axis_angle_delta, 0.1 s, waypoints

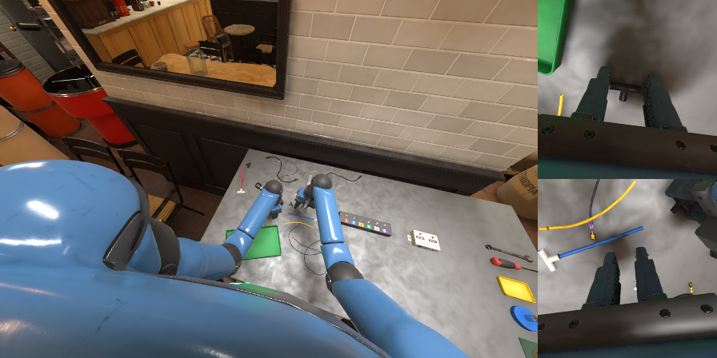R 528 49 87, -2 25 -97, -5 97 25, 22. L 486 167 12, 0 0 -100, 73 68 0, 41. Base. Camera 98 28 855, 55 23 -80, 38 -92 0

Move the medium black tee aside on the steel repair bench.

right position: 0.1 0.0 0.0; rotation: 1.00 0.06 0.03 0.2
left position: 0.0 0.0 0.1; rotation: 0.20 0.20 0.96 0.8; gripper: 0.1
base: -0.1 -0.1 0.0
